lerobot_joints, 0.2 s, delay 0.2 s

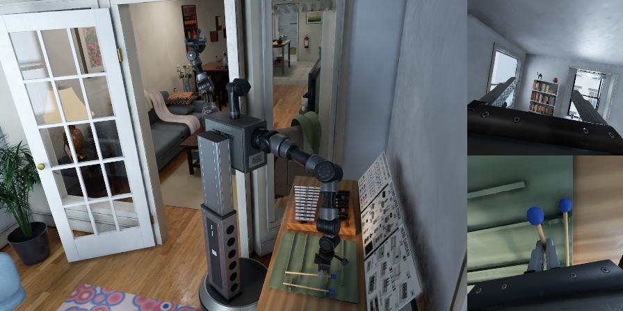R joints 7 87 -127 74 27 19 -28, -54 -709 66, -9 13 -99, -82 -58 0, 7. L joints 125 50 -4 55 -60 80 139, 175 490 1081, -63 -71 33, -75 66 -3, 110. Torso joints 860. Base. Camera -1086 -1409 1241, 57 71 -40, 76 -64 -6
{"right_j1.pos": 7.4, "right_j2.pos": 86.8, "right_j3.pos": -126.8, "right_j4.pos": 74.0, "right_j5.pos": 26.6, "right_j6.pos": 18.7, "right_j7.pos": -27.9, "right_grip.pos": 6, "left_j1.pos": 125.0, "left_j2.pos": 50.4, "left_j3.pos": -3.9, "left_j4.pos": 54.9, "left_j5.pos": -60.2, "left_j6.pos": 80.2, "left_j7.pos": 138.8, "left_grip.pos": 100, "t1.pos": 860.2, "forward.pos": 0.0, "left.pos": 0.0, "turn_left.pos": 0.0}

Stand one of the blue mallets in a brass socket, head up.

{"right_j1.pos": 10.7, "right_j2.pos": 95.5, "right_j3.pos": -125.2, "right_j4.pos": 90.4, "right_j5.pos": 29.3, "right_j6.pos": 3.6, "right_j7.pos": -47.8, "right_grip.pos": 0, "left_j1.pos": 125.0, "left_j2.pos": 50.4, "left_j3.pos": -4.0, "left_j4.pos": 54.9, "left_j5.pos": -60.1, "left_j6.pos": 80.3, "left_j7.pos": 138.8, "left_grip.pos": 100, "t1.pos": 860.2, "forward.pos": 0.0, "left.pos": 0.0, "turn_left.pos": 0.0}
